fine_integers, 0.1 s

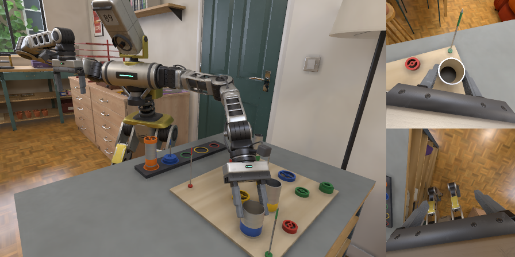R 312 -139 264, 0 0 -100, 0 -100 0, 110. L 573 641 64, 57 29 -77, 46 -89 0, 54. Base. Camera 1043 619 427, -91 -27 -32, -30 95 4
31162,-13886,26354,-31396,15,-7,11000,57313,64054,6407,-27334,-6636,-9933,5420,0,0,0

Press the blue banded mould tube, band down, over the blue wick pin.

31163,-13886,26353,-31396,15,-7,11000,57314,64058,6408,-27334,-6643,-9918,4274,0,1,3
